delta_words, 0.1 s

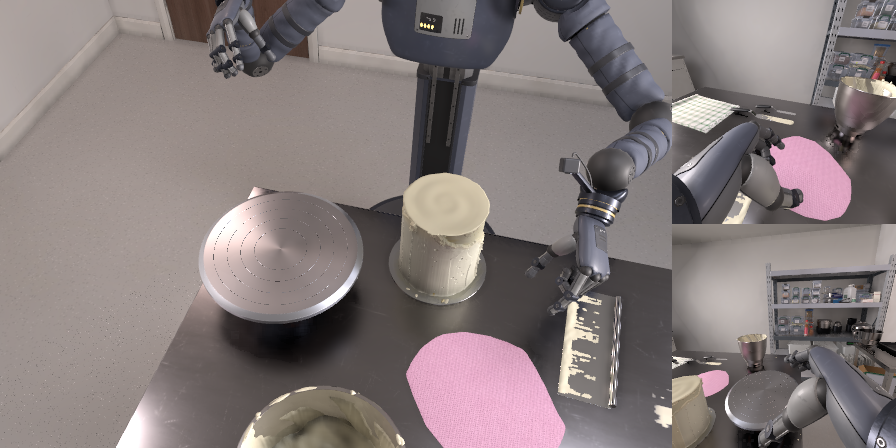R -179 694 1013, 48 67 -57, -44 -38 -82, 96, tips 15 -12 123, 21 106 124, 4 106 125, -13 107 122, -28 104 102. L 312 854 584, -63 74 -21, -23 8 97, 43, tips 15 -7 125, 15 -86 126, 6 -44 74, -10 -40 66, -22 -39 60. Camera 1034, -2 76 65, 100 3 0

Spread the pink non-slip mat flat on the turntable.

R right 0 L left 15 down 39 near 29 tipaway 2 ccw 5 tipright 2 close 1i500500500m500500501r500500500l500500500
